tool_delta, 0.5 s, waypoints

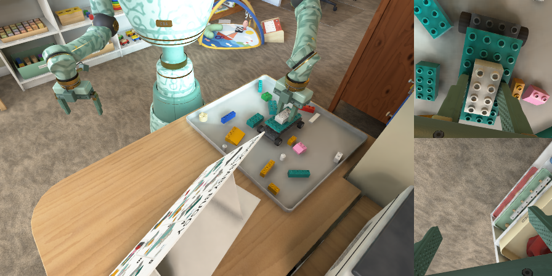R -450 620 693, 0 100 0, 100 0 -2, 110. L 278 581 638, 0 100 0, 65 0 -76, 37. Base. Camera 1440, 1 74 67, 100 -1 0

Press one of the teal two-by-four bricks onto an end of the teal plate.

R500500500500500500500 L505491476500500505500 B500500500
